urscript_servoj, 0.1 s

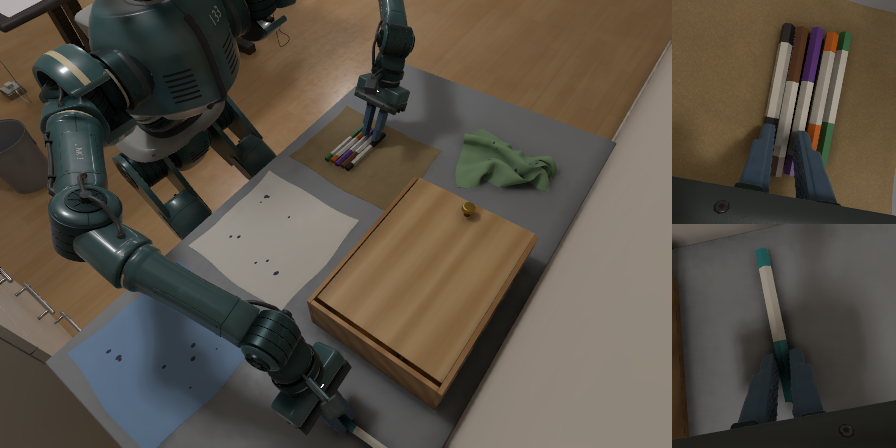R joints 96 32 -118 48 -74 48 11, 708 -334 17, 46 3 -89, 5 -100 -1, 12. L joints 92 65 -98 117 -76 68 -45, 390 202 29, -3 -37 -93, -100 7 1, 18. Torso joints 258. Base. Camera 835 -440 739, -40 44 -80, 79 61 -6
servoj([1.6707, 0.5617, -2.0591, 0.8295, -1.2902, 0.8389, 0.1888]) # right
rq_move(226) # right
servoj([1.6088, 1.1379, -1.7185, 2.0460, -1.3315, 1.1928, -0.7935]) # left
rq_move(213) # left
set_torso([0.258])
set_base([0.000, 0.000, 0.0000])

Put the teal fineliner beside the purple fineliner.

servoj([1.6959, 0.5760, -2.0621, 0.8575, -1.2968, 0.8522, 0.2017]) # right
rq_move(233) # right
servoj([1.6362, 1.1485, -1.6942, 2.0519, -1.3033, 1.2308, -0.7850]) # left
set_base([0.000, 0.000, -0.0002])
